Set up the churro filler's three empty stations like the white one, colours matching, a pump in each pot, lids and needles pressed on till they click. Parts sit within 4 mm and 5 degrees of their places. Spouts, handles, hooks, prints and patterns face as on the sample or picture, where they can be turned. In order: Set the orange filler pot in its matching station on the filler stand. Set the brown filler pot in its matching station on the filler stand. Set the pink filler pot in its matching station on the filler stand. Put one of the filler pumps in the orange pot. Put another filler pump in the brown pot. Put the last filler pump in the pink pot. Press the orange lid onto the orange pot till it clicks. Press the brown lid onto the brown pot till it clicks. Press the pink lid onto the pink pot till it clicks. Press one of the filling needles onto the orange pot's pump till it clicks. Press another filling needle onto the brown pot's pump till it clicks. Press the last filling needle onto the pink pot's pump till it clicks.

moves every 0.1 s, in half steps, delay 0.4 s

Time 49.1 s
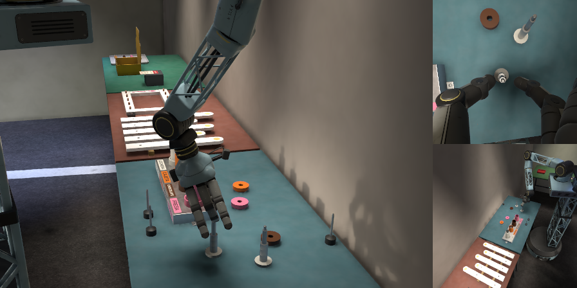C522 R497663536536593500514494401032t500471676i530624658m500527677r470625657e516502491

R498522502t500505500m500496500e494530477
R498530502500502500500e489546469
R498528502t500505500m500496500e486546462
R500526500t500505500m500496500e486542462
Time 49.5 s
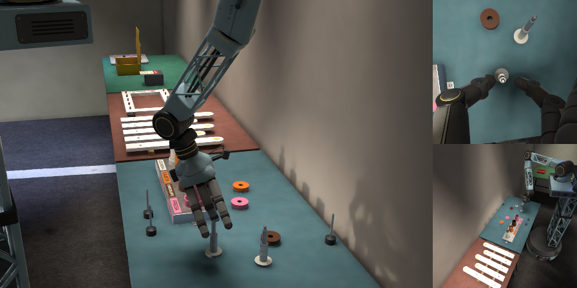C522 R497664537537593500514494401030t500472676i530624658m500526677r470625657e516503490

R500520500e487534468
Rt500504500m500496500
Rt500504500
R500500500t500504500m500496500
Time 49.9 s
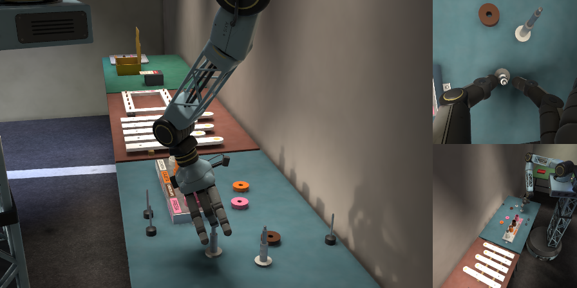C522 R497670537536593499514494401020t500478676i530624658m500521677r470625657e513512483

Rt500504500
Rt500505500m500496500
Rt500499500
Rt500503499i500500499m500494498r500498502
